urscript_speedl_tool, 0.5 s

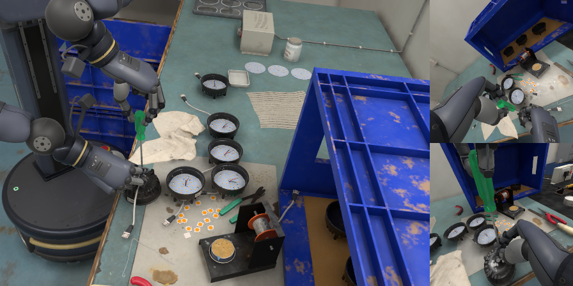R -107 659 615, 48 71 52, 73 0 -68, 0, tips 16 40 125, 23 50 125, 6 51 125, -10 43 56, -22 42 51. L -105 490 606, -1 100 5, -100 -1 -8, 11, tips 15 -34 124, 24 -59 125, 6 -61 125, -10 -43 56, -22 -42 50. Camera 743, 6 67 74, 100 -9 0

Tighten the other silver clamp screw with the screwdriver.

speedl(in_tool([0.000, -0.001, 0.001, 0.00, 0.00, 0.00]), a=5) # right
rq_move(255) # right
set_thumb([0.000, 0.000, 0.000]) # right
set_index([0.000, 0.000, 0.000]) # right
set_middle([0.000, 0.000, 0.000]) # right
set_ring([0.000, 0.000, 0.000]) # right
set_little([0.000, 0.000, 0.000]) # right
speedl(in_tool([0.000, -0.001, 0.000, -0.01, 0.00, 0.70]), a=5) # left
rq_move(255) # left
set_thumb([-0.002, 0.001, 0.002]) # left
set_index([0.000, 0.000, 0.000]) # left
set_middle([0.000, 0.000, 0.000]) # left
set_ring([0.000, 0.000, 0.000]) # left
set_little([0.000, 0.000, 0.000]) # left
